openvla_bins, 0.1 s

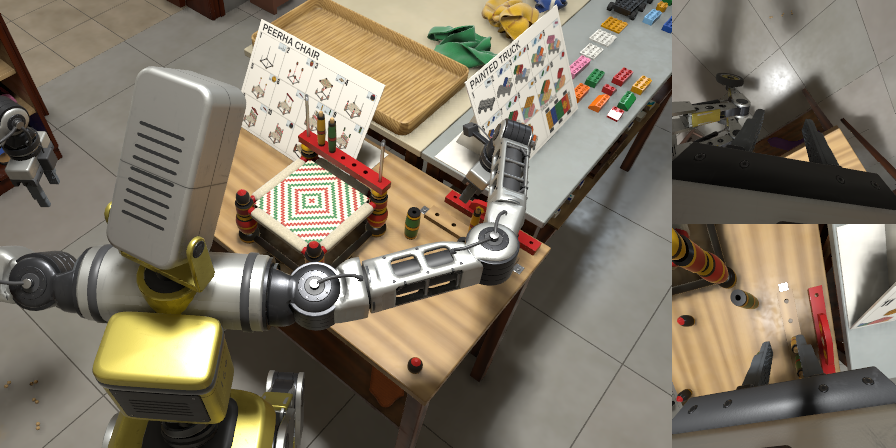R 303 -72 1348, -20 46 86, 66 -59 47, 34. L -612 -72 1277, 0 62 79, 1 -79 62, 54. Base. Camera 1899, 0 -62 -78

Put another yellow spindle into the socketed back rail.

135 134 132 128 128 128 78 128 128 128 128 128 128 125 128 128 128
